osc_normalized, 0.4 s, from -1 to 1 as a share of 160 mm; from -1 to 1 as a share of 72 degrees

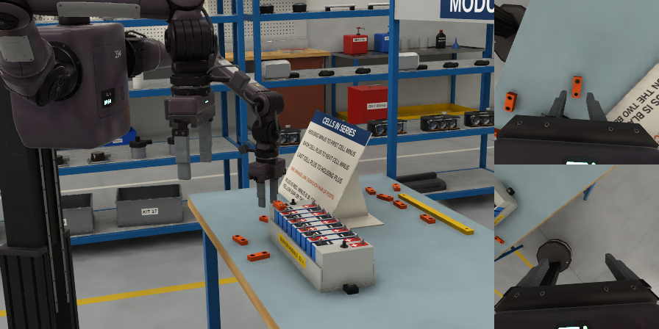R 455 -378 366, 0 0 -100, 0 -100 0, 110. L 416 380 63, -1 0 -100, 53 85 -1, 38. Base. Camera 808 -1437 638, -23 94 -24, 97 23 -3

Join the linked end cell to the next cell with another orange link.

[-0.003, -0.002, 0.001, 0.000, 0.000, 0.000, -1.00, -0.002, -0.002, -0.050, 0.002, -0.003, 0.003, 0.31, 0.000, 0.000, 0.000]
